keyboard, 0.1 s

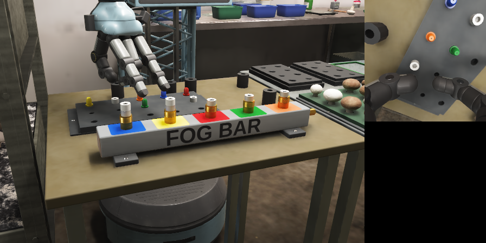R -146 222 754, 1 100 -2, 72 -2 -70, 19, tips 0 -22 158, 30 123 159, 0 20 161, -30 124 157. Camera 293, 0 39 92, 100 0 0

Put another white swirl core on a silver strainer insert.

> a2 f5 w3 e1
